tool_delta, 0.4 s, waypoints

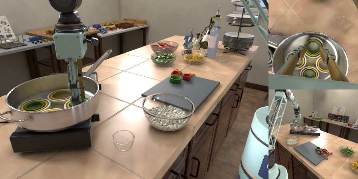R -202 360 686, 0 100 0, 8 0 -100, 65. Base. Camera 493, 0 43 90, 100 0 0

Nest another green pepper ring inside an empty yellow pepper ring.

R500500503500500500496 B500500500
